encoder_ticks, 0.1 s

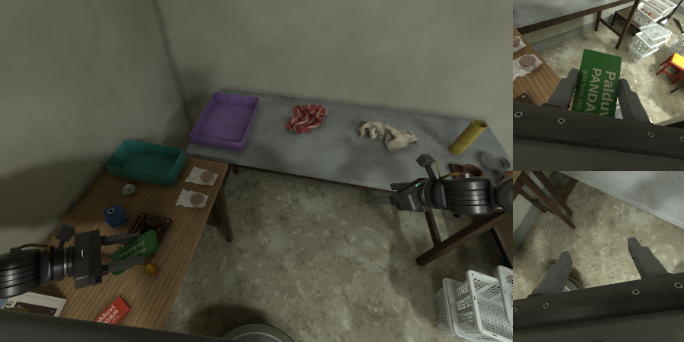R joints 28 53 -25 108 -64 -23 -106, 554 -333 247, 52 37 -77, 57 -82 -1, 79. L joints 4 91 -70 128 16 13 -138, 313 326 255, 48 -75 -46, -84 -54 0, 55. Torso joints 919. Base. Head 6 50. Camera 133 7 809, 63 7 -77, 10 -99 0
2364,2654,1764,3275,1317,1783,846,79,2090,3088,1255,3502,2228,2201,473,55,919,0,0,2048,2116,2618

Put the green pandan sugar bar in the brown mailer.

2362,2657,1766,3280,1318,1782,849,79,2087,3092,1251,3505,2235,2204,469,51,919,-31,-1,2078,2115,2618
